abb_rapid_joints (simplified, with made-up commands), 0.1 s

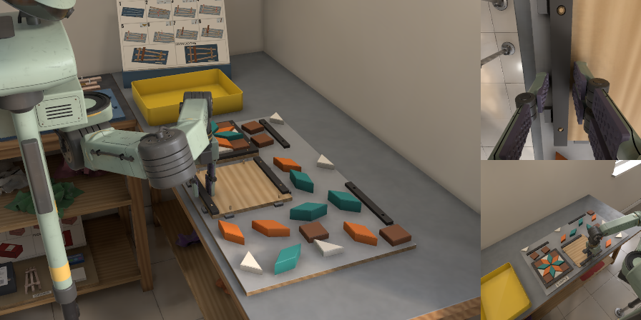R joints 76 106 -83 145 -76 81 -21, 504 -7 44, 0 0 -100, 100 1 0, 28. Torso joints 618. Base. Camera 128 -1296 886, 31 81 -49, 93 -36 -1
MoveAbsJ [76.1,105.6,-83.2,145.2,-75.7,81.3,-21.5], v10, fine, tool0;
g_MoveTo 27.6;
Set_torso [617.9];
Set_base [0.0,0.0,0.0];

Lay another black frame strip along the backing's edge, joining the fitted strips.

MoveAbsJ [76.2,105.7,-82.7,145.1,-75.3,81.4,-21.6], v20, fine, tool0;
g_MoveTo 33.4;
